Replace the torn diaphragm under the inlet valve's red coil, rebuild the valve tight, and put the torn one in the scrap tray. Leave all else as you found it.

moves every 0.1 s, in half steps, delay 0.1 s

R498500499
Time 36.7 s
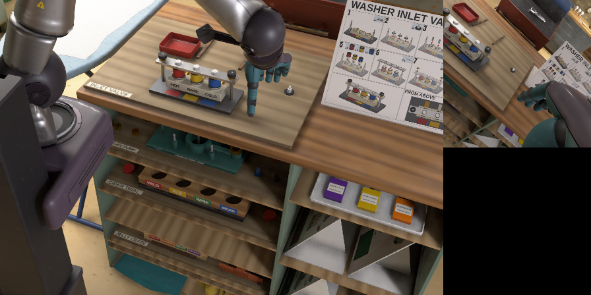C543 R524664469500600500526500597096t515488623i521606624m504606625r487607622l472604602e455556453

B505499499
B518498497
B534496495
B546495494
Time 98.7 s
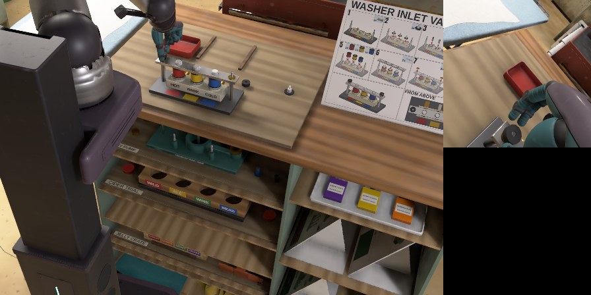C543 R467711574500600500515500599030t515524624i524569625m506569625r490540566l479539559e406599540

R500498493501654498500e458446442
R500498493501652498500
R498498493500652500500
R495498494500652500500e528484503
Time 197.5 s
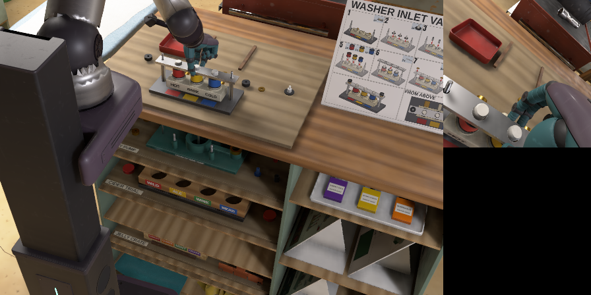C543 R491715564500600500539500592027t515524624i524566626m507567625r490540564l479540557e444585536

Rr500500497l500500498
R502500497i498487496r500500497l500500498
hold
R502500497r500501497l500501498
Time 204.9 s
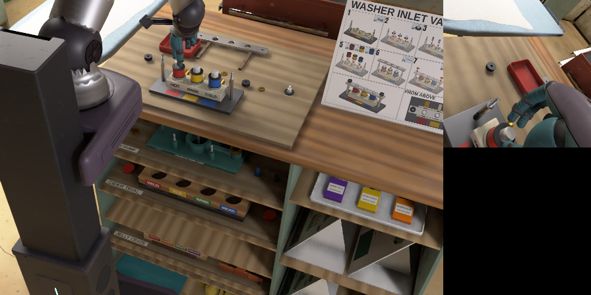C543 R478713569500600500483500598020t515529624i524564626m506564626r490540566l479539559e465578524

Ri500493500m500494500
R500502497t500502500i500493499m500494499
Rt501499500i500499499m500494500
Rt501509497i499495498m500497498
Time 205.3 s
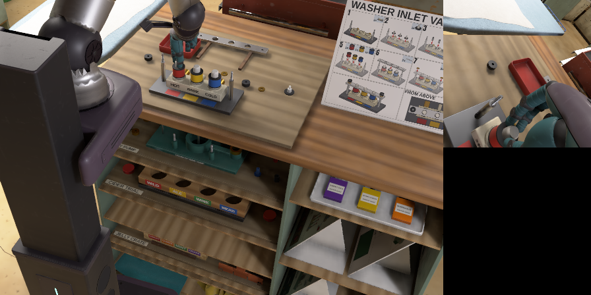C543 R478714569500600500483500598013t514531625i524558626m506559626r490540566l479539559e465579524

Rt502517494i498492497m500495497r500500497l500500497
Rt502517495l501500497
Ri498491497r500500497
R500496497t502514496r500500497l501501498
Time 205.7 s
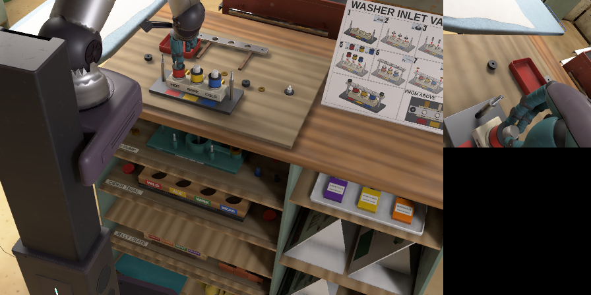C543 R478714569500600500483500598011t515533624i524558626m506558625r490540563l479539557e466579525

R501478498m500494497l501500498
R501456498r500500497l500500498
R501440498r500500497l500500498
R500436497
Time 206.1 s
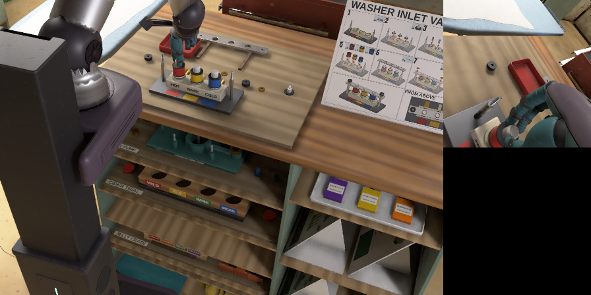C543 R478712569500600500483500598011t515533624i524558626m506558625r490540561l479540555e465577523

R500452497t502516495i498490497r500501497l500501498
Rt502518494i498489496m499493497l500501498
Rt502520493i497488496m499492496
Rr499501499l500501499
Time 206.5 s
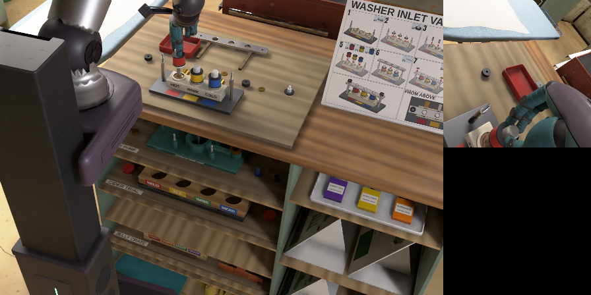C543 R478704569500600500483500599010t514533624i525558626m506558625r490541557l479541552e463571517

Rl500501499
Rr499502499
R499498502
R500492517
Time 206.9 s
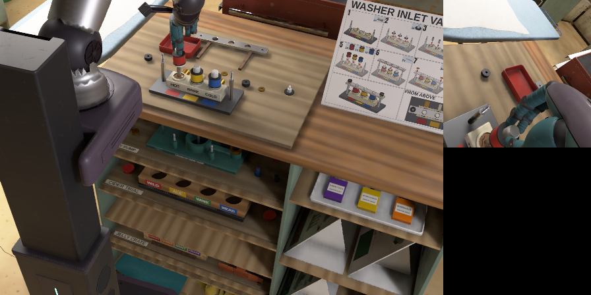C543 R478703569500600500483500598010t514533624i523559626m505558625r490542556l478542551e462571517

R500492537
R501512563
R503540584
R502568598
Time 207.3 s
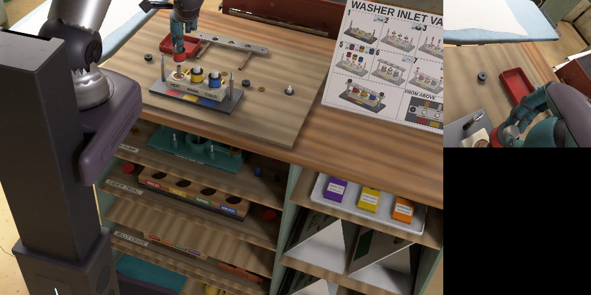C543 R478704575500600500483500599010t514533624i523559626m505558625r490543556l478542551e463574521

R501584600
R500586584
R500578567
R499564542
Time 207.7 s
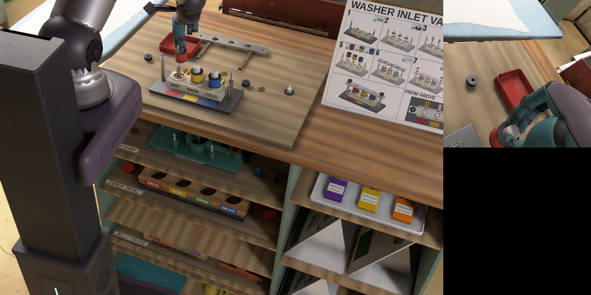C543 R478715589499600499483500598010t514534624i523559626m505558625r490543556l478542551e465584530

R499550522
R500532507
Ri498487495
R501504498
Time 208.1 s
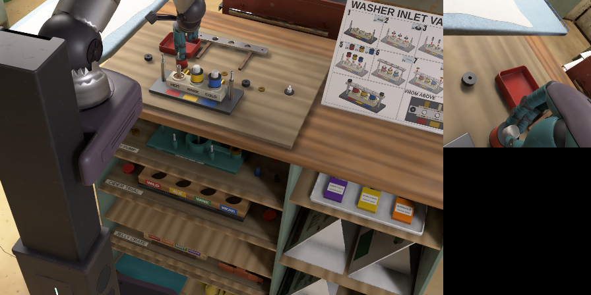C543 R478725594500600500483500598010t514534624i524559626m505558625r490543556l478542551e466594536

hold
hold
Rt502510497i499494498m500496498
Rt501500500i499500500m500499500
